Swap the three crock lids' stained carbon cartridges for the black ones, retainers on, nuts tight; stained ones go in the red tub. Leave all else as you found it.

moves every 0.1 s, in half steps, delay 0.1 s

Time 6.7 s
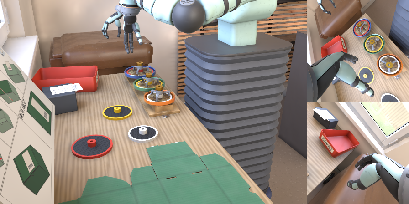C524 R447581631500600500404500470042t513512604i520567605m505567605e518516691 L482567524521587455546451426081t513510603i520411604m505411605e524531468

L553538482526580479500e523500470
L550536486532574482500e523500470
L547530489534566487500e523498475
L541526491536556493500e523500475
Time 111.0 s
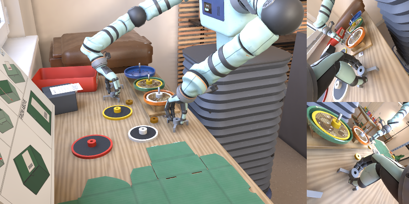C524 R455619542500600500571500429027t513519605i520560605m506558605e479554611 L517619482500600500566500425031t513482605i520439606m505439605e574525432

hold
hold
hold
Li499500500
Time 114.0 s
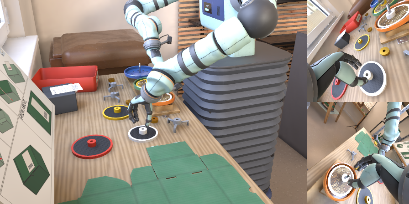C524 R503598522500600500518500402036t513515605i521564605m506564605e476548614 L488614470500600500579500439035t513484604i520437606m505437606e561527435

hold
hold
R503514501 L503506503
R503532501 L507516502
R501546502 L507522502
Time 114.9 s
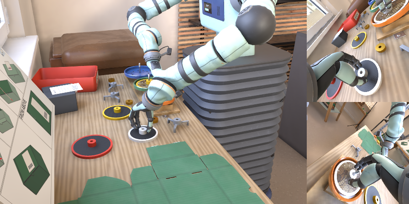C524 R503610522500600500518500402031t513518605i520561605m506561605e480555614 L488621470500600500579500439030t513482605i520440606m505439606e560531436

R501502502t500504500i500495500m500495500 Lt500496500i500507500m500506500
Rt500504500i500495500m500495500 Lt500496500i500507500m500506500
Rt500502500i500495500m500499500 Lt500501500i499501499m500506500
Rt500504499i500498499m500498499 Lt500495499i499505499m500502499
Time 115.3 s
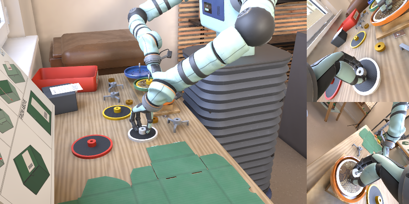C524 R503612522500600500518500402022t513522605i520556605m506556606e480556614 L488621470500600500579500439021t513479605i521447606m505445606e560532436

Rt501512496i499495498m499494497 Lt501486496i498508497m500504497
Rt502520493i499491497m499490496 Lt502478493i498511496m500507496
R501494504t502521493i499490497m499490496 L503494503t502482495i499509497m500506497
R501478502500504500500i499489497m500490496 L503482503t502484496
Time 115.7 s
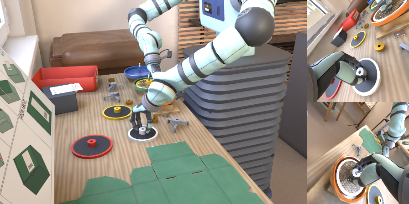C524 R503613522500600500518500402019t513524604i520555605m505555605e480556614 L488622470500600500579500439018t512478604i520448606m505447605e560532436

R501460502500510500500 L501466504
R501448502500518500500 L504450516e499462496
R501438502500526500500t501520493 L510440533
R501434504500530500500 L516436554t502483495i497510497
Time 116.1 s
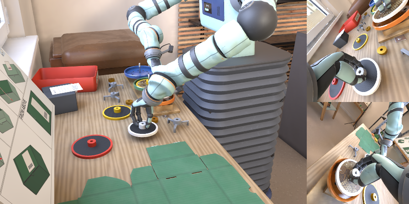C524 R503607522500600500513500401018t513524604i521555605m505555605e479554615 L489617471500600500579500439018t512478604i521448606m505447605e560527435

R498438505500530500500 L520438570t502481494m500508497
R480444514500530500500 L523442579t503479493i497512496m499509496
R456452525500530500500 L523448585t503478492
R433462538500530500500 L524454587
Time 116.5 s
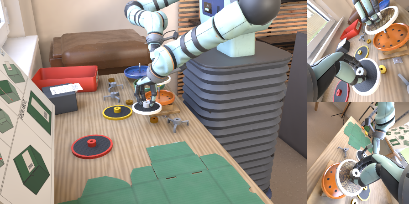C524 R500592523500600500487500401018t512524604i521555605m505555605e476548615 L493602485499600500579500439018t512478604i520448606m505447605e561519434

R415468547501530502500 L525458589t503479493
R408476551501530502500 L525464591
R406484552500530500500 L525472589
R406490552500530500500 L524484583
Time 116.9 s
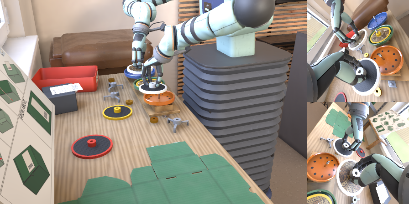C524 R482585532500600500464501407018t512524604i521555605m505555605e474542627 L498593504499600500579500439018t513477604i520447606m504447605e557521436

R406494552501530502500t503520493 L522496571
R406494550501530502500 L517510551
R406496550500532500500 L510522533502500499500
R406500550500532500500 L506524515
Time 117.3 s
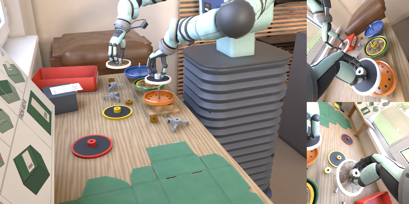C524 R461584544501600500444501417018t513524604i521555605m505555605e475538637 L502593520500600500579500439018t513477604i520447606m504447605e548529440

R407502549501530502500 L503520503
R407504549501530502500 L503510501
R407506549501530502500 L503502501
R406508552501530502500
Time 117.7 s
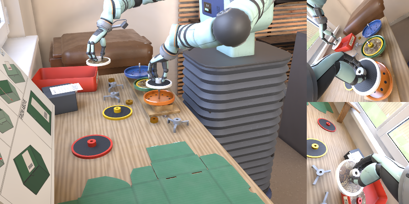C524 R439585555501600500426501433018t513524604i521555605m505555605e476537642 L503597522500600501580500439018t513477604i520447606m504447605e548534441

R406512552501530502500
R407514549499530503500
R409518547499530503500 Lt501479493i498513495
R412524545501530502500
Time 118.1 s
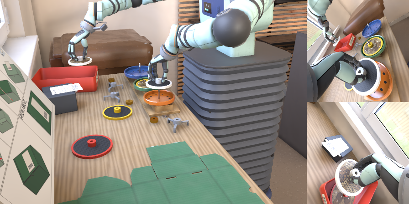C524 R417588566501600500412501452018t513524604i521555605m505555605e476537641 L503598522500600500579500439018t513477604i520447606m504447605e548534441

R418528543501532502500
R432532536501532502500
R450534527501528504500t504520493m500490497
R471530515501518504500
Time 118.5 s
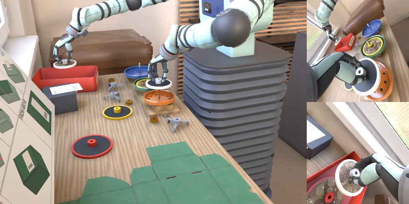C524 R399595576501600499403501475018t513524604i521555605m505555605e475540633 L503598522500600500579500439017t512477604i521448606m504447605e548534441

R491524505501510502500i497489497 L503496501
R500512500
hold
hold
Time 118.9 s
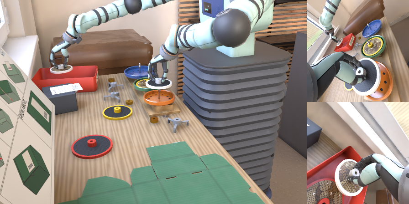C524 R395601578500600500401500484018t515524604i520555605m506555605e475543628 L503598522500600501579500439017t512477604i521448606m504447605e548534441

hold
hold
R504496499 L502498499t504479493m501509497
hold
R504494499t500520493i499488496m499492497
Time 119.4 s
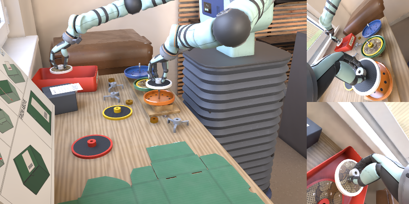C524 R395601578500600500401500484018t515524604i519555606m506554605e475543628 L503598521500600501579500439017t512477604i521448606m505447605e548534441

hold
hold
hold
L502498499
